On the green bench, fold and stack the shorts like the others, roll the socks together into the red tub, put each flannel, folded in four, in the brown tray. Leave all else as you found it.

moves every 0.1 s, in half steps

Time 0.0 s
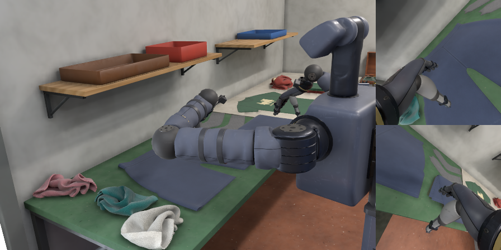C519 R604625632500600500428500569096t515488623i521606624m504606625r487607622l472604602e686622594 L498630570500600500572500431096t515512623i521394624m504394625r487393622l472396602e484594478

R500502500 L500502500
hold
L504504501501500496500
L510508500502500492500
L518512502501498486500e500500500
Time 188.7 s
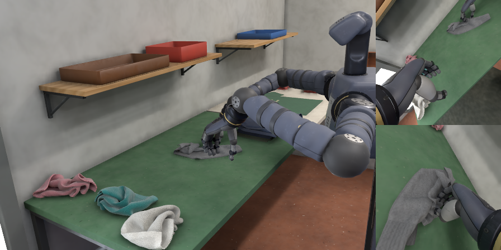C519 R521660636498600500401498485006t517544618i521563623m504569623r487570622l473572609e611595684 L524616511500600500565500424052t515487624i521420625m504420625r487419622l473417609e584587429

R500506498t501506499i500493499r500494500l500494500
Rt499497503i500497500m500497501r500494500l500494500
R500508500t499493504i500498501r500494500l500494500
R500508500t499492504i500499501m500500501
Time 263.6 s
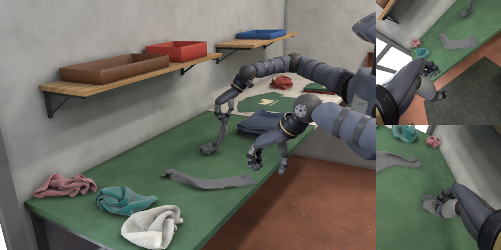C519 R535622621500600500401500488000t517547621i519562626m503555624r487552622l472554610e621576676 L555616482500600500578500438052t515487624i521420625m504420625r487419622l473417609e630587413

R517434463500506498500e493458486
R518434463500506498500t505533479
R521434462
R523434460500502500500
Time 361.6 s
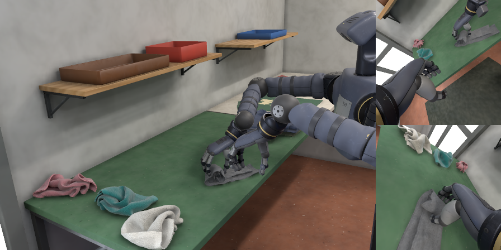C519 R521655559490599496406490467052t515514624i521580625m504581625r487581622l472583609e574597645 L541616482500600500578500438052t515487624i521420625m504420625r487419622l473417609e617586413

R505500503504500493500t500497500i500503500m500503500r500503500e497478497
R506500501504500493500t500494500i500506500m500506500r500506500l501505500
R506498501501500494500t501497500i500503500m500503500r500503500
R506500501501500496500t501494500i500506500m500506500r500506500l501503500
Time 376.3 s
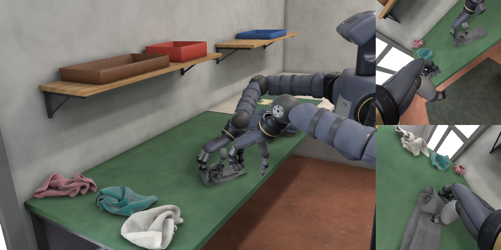C519 R516654561485599494408484464050t515514625i521580625m504580625r488580622l472583610e575596647 L541616482500600500578500438052t515487624i521420625m504420625r487419622l473417609e617587413

R506498501505500489500t500492500i500507500m500507500r500508500l501507499
R506498501504500491500t500498500i500501500m500502500r500502500l501503500
R506496501504500493500t500492500i500507500m500507500r500508500l500506499
R506498501504500493500t500497500i499501500m500502500r500501500l500501500
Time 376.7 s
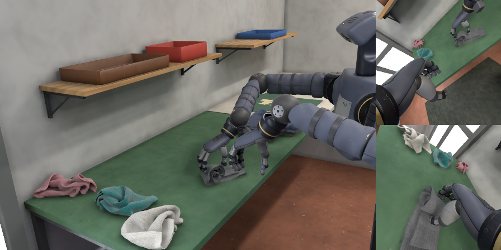C519 R518654562492600497407491464061t515509625i521585626m504586626r488586622l473590609e575593646 L541616482500600500578500438052t515487624i521420625m504420625r487419622l473417609e617587413

R505498503504500493500t500492500i499508500m500508500r500508500l500505498
R505498503501500494500t500496500i500503500m500502500r500501500l499500500
R505498503501500494500t500491500i500509500m500509500r500509500l500507497
R508498502i500507500
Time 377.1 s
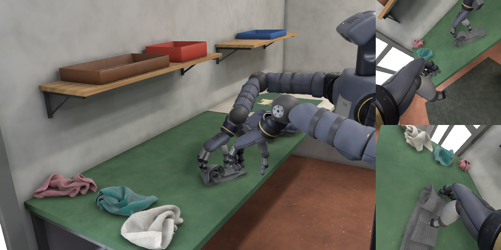C519 R519653563496600499407496464076t515501625i521592626m504592626r488593622l472593607e574591646 L541616483500600500578500438052t515487624i521420625m504420625r487419622l473417609e617587413

Rl500505498
Rl500501500
R500502500
Rl500501500
Rl500501500
R502502500
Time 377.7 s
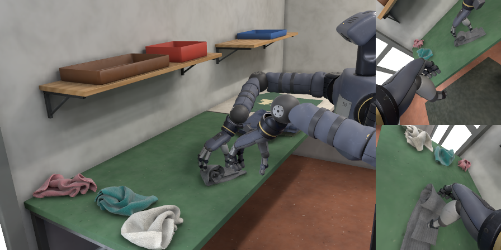C519 R520652563496600499407496463083t515498625i521596626m504596626r488596622l472597606e575591646 L541616482500600500578500438052t515487624i521420625m504420625r487419622l473417609e617587413

R507502504500500498500
R511500505
R513498505e505484507
R514498503
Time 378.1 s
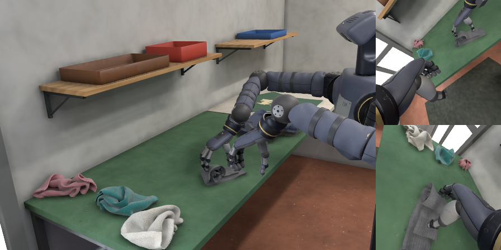C519 R522652564497600499407497463083t515498625i521596626m504596626r488596622l472597606e575590648 L541616483500600500578500438052t515487624i521420625m504420625r487419622l473417609e617586413

R511500505
R511502505
R511500505
R513500505
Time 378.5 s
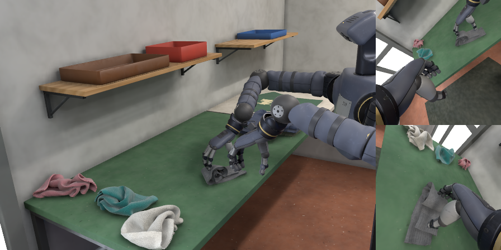C519 R525651565497600499407497464083t515498625i521596626m504596626r488596622l472597606e576589649 L541616483500600500578500438052t515487624i521420625m504420625r487419622l473417609e617586413

R513500505
R513502505
R511502505
R512502503
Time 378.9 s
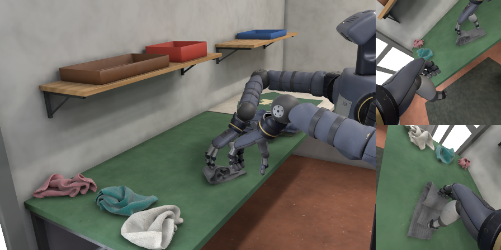C519 R527651566497600499407497464083t515498625i521596626m504596626r488596622l472597606e578589651 L541616482500600500578500438052t515487624i521420625m504420625r487419622l473417609e617586413

R514502503
R514504503
R513504505
R511504507
